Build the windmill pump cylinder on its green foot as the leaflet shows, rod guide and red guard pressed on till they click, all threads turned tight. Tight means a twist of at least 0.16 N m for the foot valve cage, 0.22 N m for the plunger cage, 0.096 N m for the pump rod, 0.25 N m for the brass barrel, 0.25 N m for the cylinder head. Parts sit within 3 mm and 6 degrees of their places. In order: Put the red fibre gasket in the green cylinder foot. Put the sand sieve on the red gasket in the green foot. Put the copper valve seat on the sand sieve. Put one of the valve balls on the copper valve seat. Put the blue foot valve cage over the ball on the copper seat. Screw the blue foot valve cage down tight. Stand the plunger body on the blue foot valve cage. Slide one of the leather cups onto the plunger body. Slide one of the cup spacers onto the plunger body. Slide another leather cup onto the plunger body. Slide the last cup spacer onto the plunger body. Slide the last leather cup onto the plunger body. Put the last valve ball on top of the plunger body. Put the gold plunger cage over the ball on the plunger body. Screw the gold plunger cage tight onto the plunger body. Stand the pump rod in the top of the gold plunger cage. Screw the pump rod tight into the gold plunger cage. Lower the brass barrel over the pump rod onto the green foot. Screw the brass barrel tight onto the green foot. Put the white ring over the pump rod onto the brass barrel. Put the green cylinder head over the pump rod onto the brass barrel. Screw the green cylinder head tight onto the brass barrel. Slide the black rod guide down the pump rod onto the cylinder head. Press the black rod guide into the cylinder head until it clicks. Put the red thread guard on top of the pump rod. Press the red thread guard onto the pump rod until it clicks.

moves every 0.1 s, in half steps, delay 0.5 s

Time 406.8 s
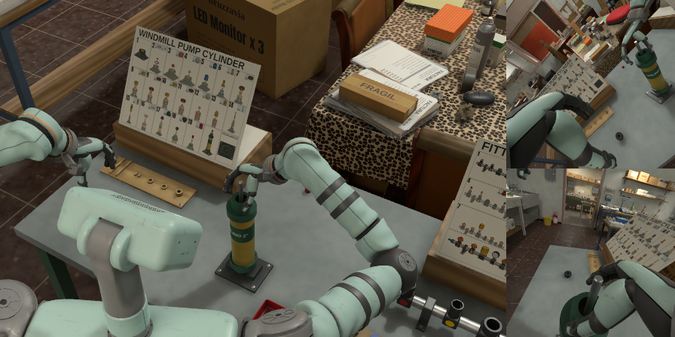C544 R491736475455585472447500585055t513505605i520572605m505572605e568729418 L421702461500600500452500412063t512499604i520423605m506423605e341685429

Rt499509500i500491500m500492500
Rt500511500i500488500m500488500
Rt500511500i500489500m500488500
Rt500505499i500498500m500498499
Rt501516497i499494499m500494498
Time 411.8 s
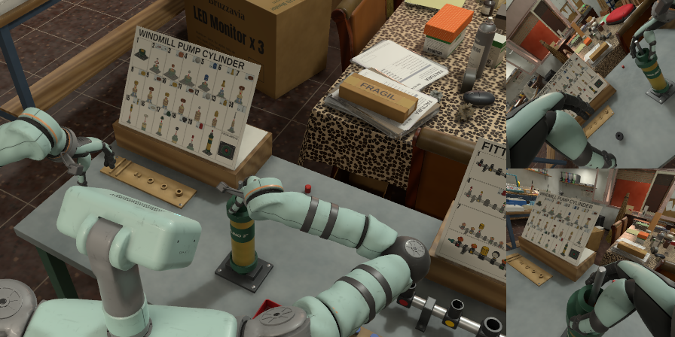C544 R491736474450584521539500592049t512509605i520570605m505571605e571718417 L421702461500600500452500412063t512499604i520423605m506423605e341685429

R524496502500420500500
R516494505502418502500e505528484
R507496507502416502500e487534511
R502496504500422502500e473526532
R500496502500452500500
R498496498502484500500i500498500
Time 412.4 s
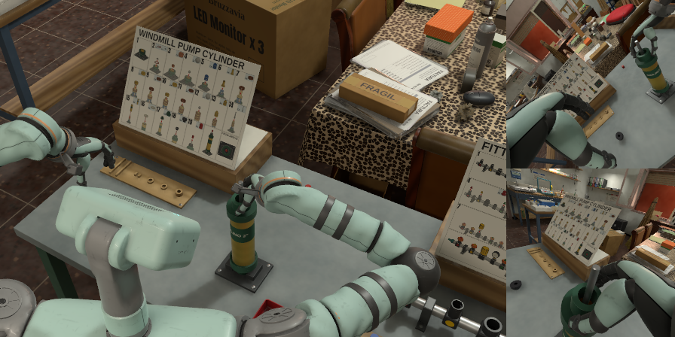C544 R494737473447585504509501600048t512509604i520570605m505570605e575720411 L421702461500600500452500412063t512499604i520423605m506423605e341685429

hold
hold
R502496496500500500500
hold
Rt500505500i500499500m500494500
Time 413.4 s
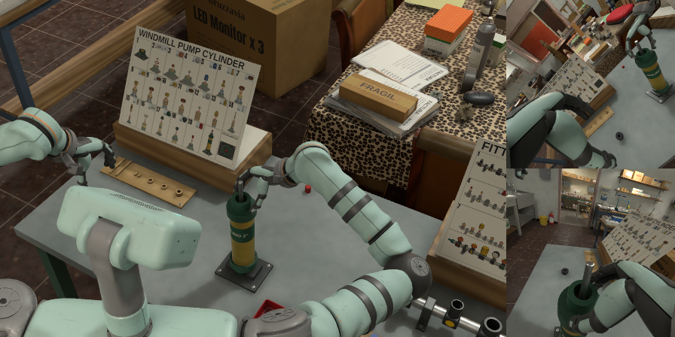C544 R496736474454584473450500587049t512509604i520571605m505570606e573726413 L421702461500600500452500412063t512499604i520423605m506423605e341685429

Rt502520494m500488497
Rt502523493i499482497m500484496
R500498494500514500500
R501498492500542500500
R503498490500560500500t503523492
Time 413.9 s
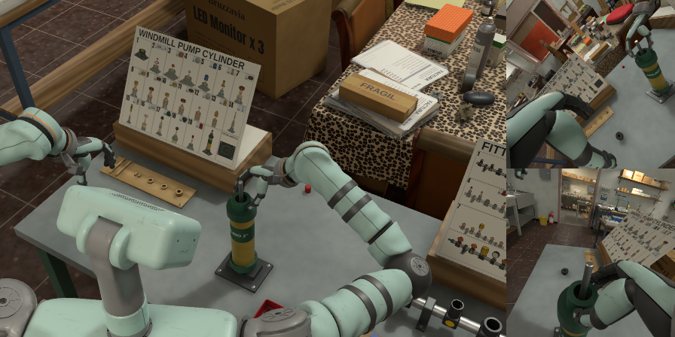C544 R495736474454584473450500587036t513520604i520569605m505567605e573726413 L421702461500600500452500412063t512499604i520423605m506423605e341685429

R503498490500564500500
R501498490500566500500e507478493
R497500492500566500500t508521493m499487496e497484508
R493500491502566500500e488482523
R489498493502566500500t509520494m499493498e475480540
R486496497502550500500t509521493i498483497m500493499
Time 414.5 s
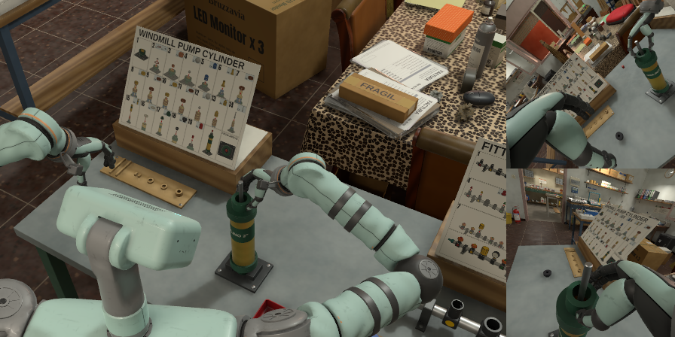C544 R496736473448585489481500598032t509521603i522568605m506565605e576723409 L421702461500600500452500412063t512499604i520423605m506423605e341684429

R486498501502524500500t507519494i498485497m500493498
Rt507516496i499488498m500497500
Rt507510497i499492498m500499500
Rt507505499i500495499m500502501
R494498500t507503500m501503501
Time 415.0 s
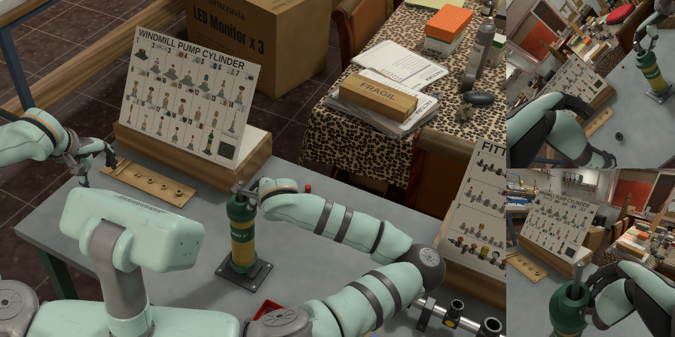C544 R497736472451585522540500591019t507527602i520562605m505554602e576716411 L422702460500600500452500412063t512499604i520423605m506423605e341685429

R494498500500500500500
Ri500495499
hold
R498496498500500500500
hold
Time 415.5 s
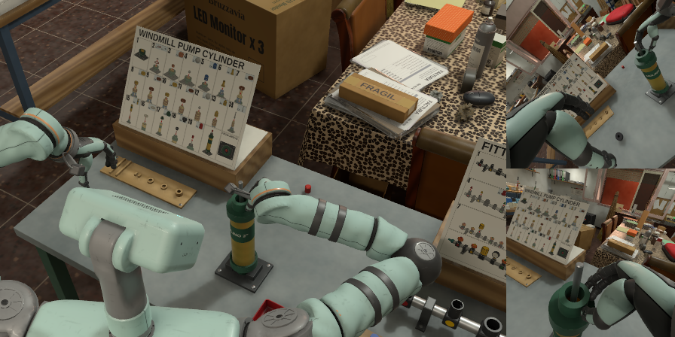C544 R497736472453584525546500589018t506527602i520561605m505553603e574715413 L422702460500600500452500412063t512499604i520423605m506423605e341685429

R494498500t505507499i499494499m500497500
hold
hold
Rt503503500i500497500m500501500
Rt500499500i501500500m500502500
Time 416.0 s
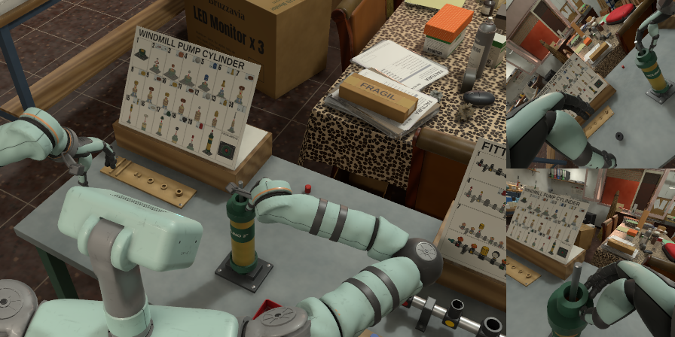C544 R498736472453585524546500589019t508526603i520560605m506555603e575714412 L421702461500600500452500412063t512499604i520423605m506423605e341685429

Rt500498500i500501500m500503500
Rt500498500i500502500m500503500
Rt501497500i500502500m500504500
Rt501497500i500503500m500504500
Rt504488501i500510500m500510501
Rt506484501i500510500m500511501
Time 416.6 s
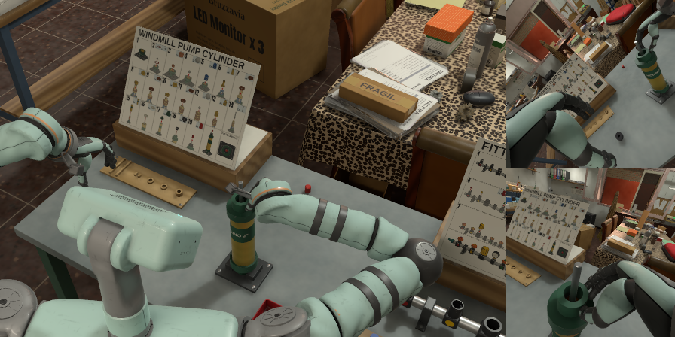C544 R498736472453585524546500589019t507526603i520560605m506553603e575714412 L421702461500600500452500412063t512499604i520423605m506423605e341685429

Rt508483501i500507500m500509501
Rt504492501i500501500m500505501
Rt501499501i500498500
Rt499503500
hold
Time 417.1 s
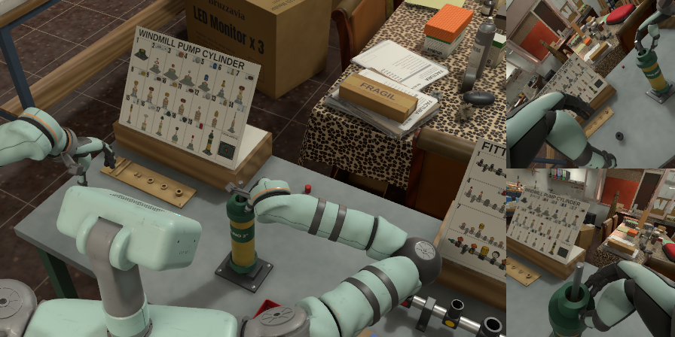C544 R497736472453585524546500589030t507520603i520565605m506560604e575714413 L421702461500600500452500412063t512499604i520423605m506423605e341685429

hold
hold
R492500503500462500500
R485502511500424500500
R491500511502412502500
R493496509502410502500e496534500
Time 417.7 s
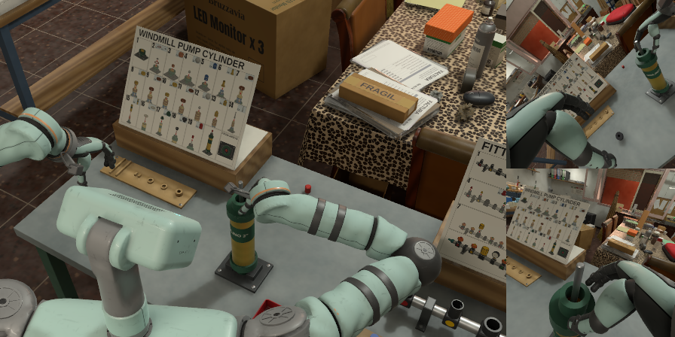C544 R497736472453585524546500589048t513509604i520570605m506569605e575714413 L421702461500600500452500412063t512499604i520423605m506423605e341684429

R493496511502410502500e478536526
R491496509502416502500e467532541
R492496503502448502500
hold
R500496496
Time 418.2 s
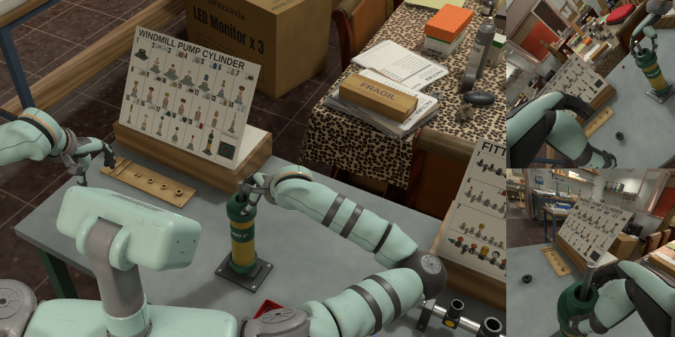C544 R495737473447585496494501600048t513509604i520570605m506569605e577719408 L421702461500600500452500412063t512499604i520423605m506423605e341685429

hold
hold
hold
hold
R500500500
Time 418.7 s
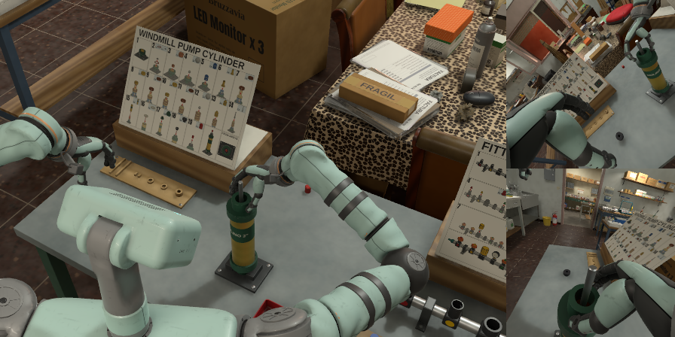C544 R493736475454584472447499585048t513509604i520570605m506569605e572725415 L421702461500600500452500412063t512499604i520423605m506423605e341685429

hold
hold
hold
hold
hold
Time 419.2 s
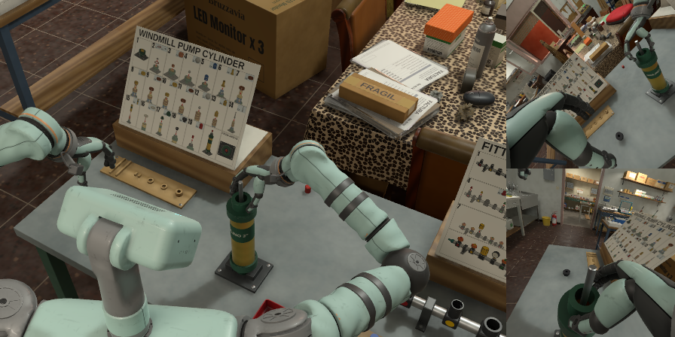C544 R493736475454584472448499585048t513509604i520570605m506569605e572725415 L421702461500600500452500412063t512499604i520423605m506423605e341685429

Rt500506500i500494500m500494500
Rt500511500i500489500m500489500
Rt500504500i500498500m500498500
Rt501514498i500496499m499496498
Rt502524494i499492498m499492496
Rt502528493i499488498m499489496
R498496500500514500500t502529492i499486498m500487497
R500496498500542500500i499486497
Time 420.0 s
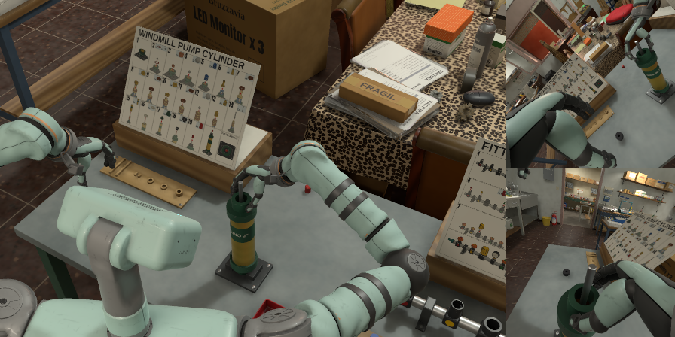C544 R494737475454584472448499585040t513512604i520565605m506564605e572725415 L421702461500600500452500412063t512499604i520423605m506423605e341685429

R500496494500560500500
R498498494500564502500t506529492
R496500494500564502500e509480491
R496500494500566500500t512528493i497487497m499487496
R496500496500568500500t516527493m499486495
R491500493502568500500
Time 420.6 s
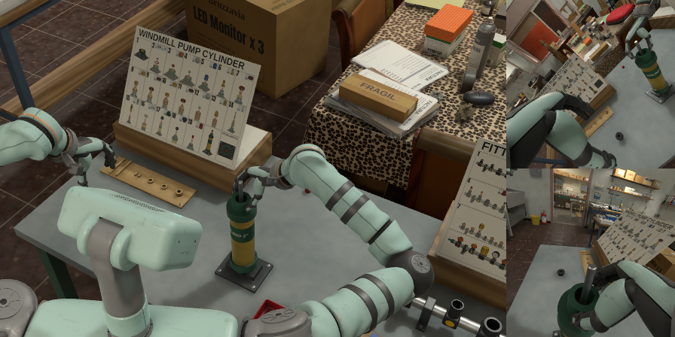C544 R494737474451584479461500592036t510514604i521563605m505562605e574723412 L421702461500600500452500412063t512499604i520423605m506423605e341685429

R486500495502552500500t518526493i497486497m499490497
R482500501502524500500t511524494i499488498
hold
hold
Rt513519495i499490497m501494497
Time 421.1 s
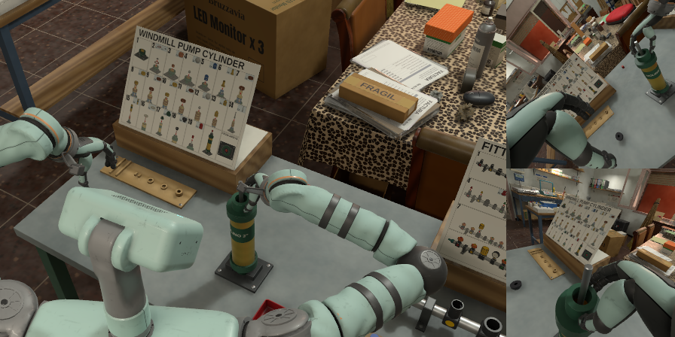C544 R495736474447584511521501598031t503518603i521563605m505560605e576716410 L422702461500600500452500412063t512499604i520423605m506423605e341685429

R494498502t513518496m501494498
hold
Ri499490498
hold
R496498500500500500500
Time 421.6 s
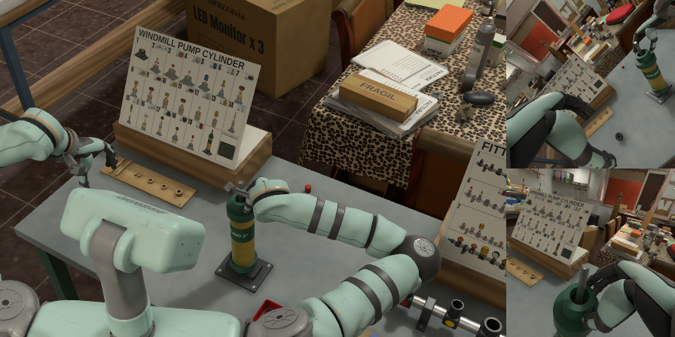C544 R495736473451584524543500590026t501522602i520562605m504558604e573713414 L422702460500600500452500412063t512499604i520423605m506423605e341685429

hold
hold
hold
hold
R496496498
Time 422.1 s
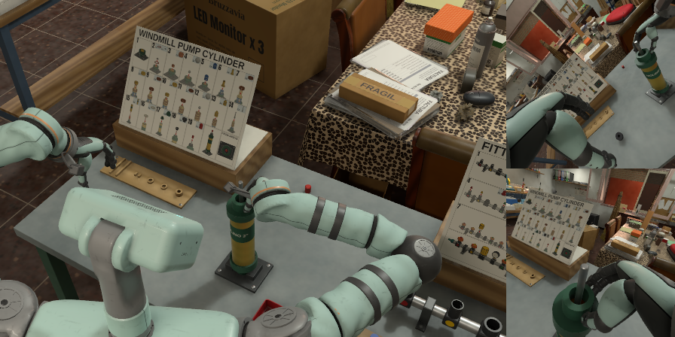C544 R496736473451584523543500590026t502522602i520562605m505558604e574713414 L421702461500600500452500412063t512499604i520423605m506423605e341685429

hold
R496498500t509522494i498485497m500490498
hold
Rt505514497i499491498m500494498
Rt501502500i500499500m500500499
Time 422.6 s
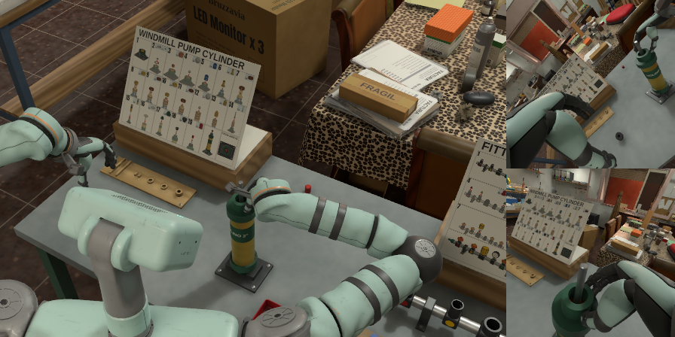C544 R496736473451584523543501590025t503522602i520562605m505557604e574713413 L421702461500600500452500412063t512499604i520423605m506423605e341685429

R494498500t500498500i500502500m500502499
Rt501498500i500502500m500503500
Rt501498500i500502500m500503500
Rt502497500i500503499m500503500
Rt505490501i500507500m500508501
Rt509487502m500509501
Rt511487502i500503500
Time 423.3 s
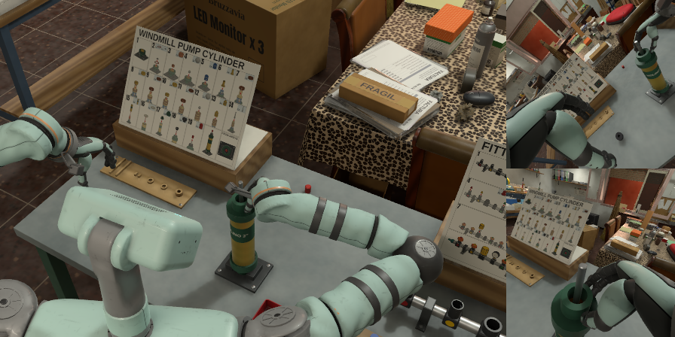C544 R496736473451584523543500590026t502522602i521563606m505557604e575713413 L421702461500600500452500412063t512499604i520423605m506423605e341685429

Rt508494501
Rt503500501
hold
Rm500501500
hold
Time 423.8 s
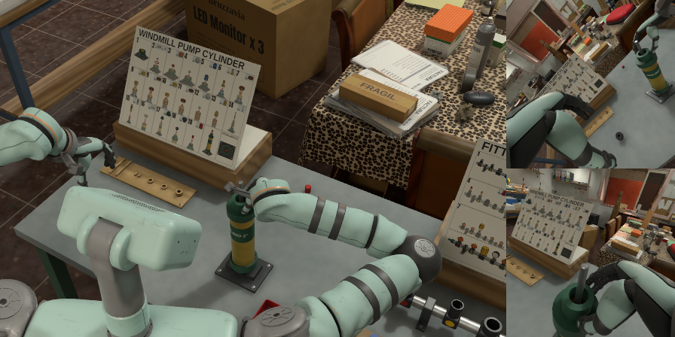C544 R496736473451584523543500590042t506513603i521569605m505565605e575713413 L421702461500600500452500412063t512499604i520423605m506423605e341685429

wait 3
R500496496
R500496496502500500500
R498496496
hold
hold
R490498503500478500500t500498499i499503500m500503500
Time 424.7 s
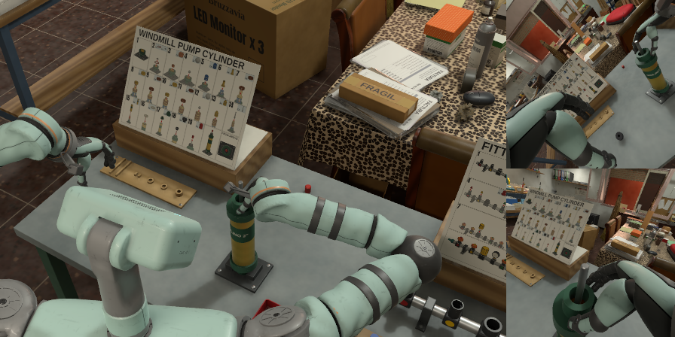C544 R496736473451584523543500590049t512508605i521569605m505569605e575713413 L421702461500600500452500412063t512499604i520423605m506423605e341685429

R481500509500458500500t500492499i499509500m500509500
R487500507500450500500t500487500i500512501m500514501
R494498506500450500500t500485499i500513500m500515500
R498496504500450500500m500510500
R498496502500450500500i500505499
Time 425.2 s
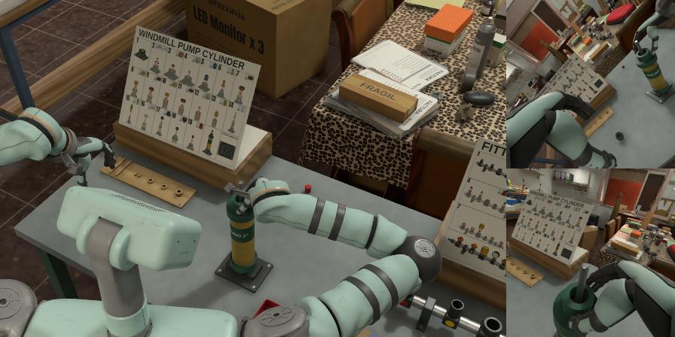C544 R495736473451584522541500591049t512508605i521569605m505570605e575713413 L421702461500600500452500412063t512499604i520423605m506423605e341685429

R496496502500450502500
R494496504500450502500
R496496504502450500500
R496498502502450500500
R494498502500450500500
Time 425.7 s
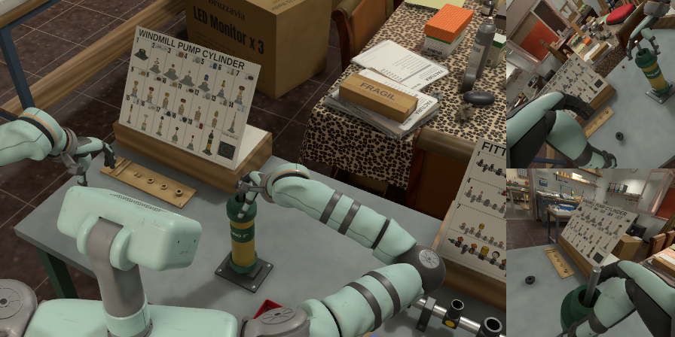C544 R492737474447585499500500600080t512493604i520585605m505586605e576717410 L421702461500600500452500412063t512499604i520423605m506423605e341685429

R494498502500454500500
R496510500500472500500
R498522498
R500524496
R500520496
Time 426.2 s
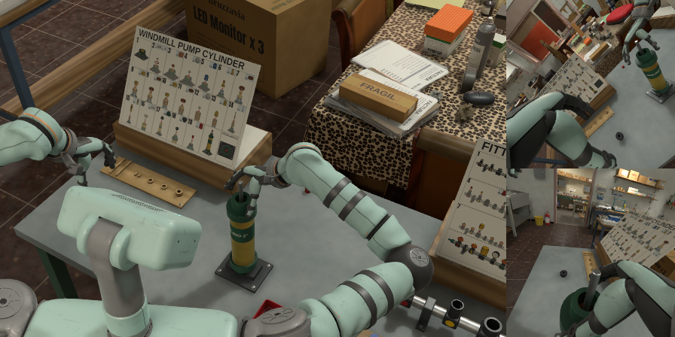C544 R491736475453584472449500586081t512491603i520587605m505587605e573721414 L421702461500600500452500412063t512499604i520423605m506423605e341685429

R500510498
hold
Rt500501501
R498498498
R500498496t500505501i500498500m500497500
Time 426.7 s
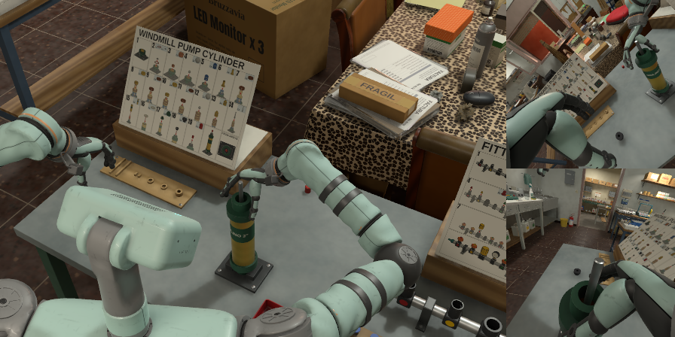C544 R491741475459584465435500576081t512491603i520587605m505587605e569725418 L421702461500600500452500412063t512499604i520423605m506423605e341685429

R506498494502498498500t500506502
R513498491t500506502m500498500
R509496493t499505501
Rt499502500
R500496498t499499499
hold
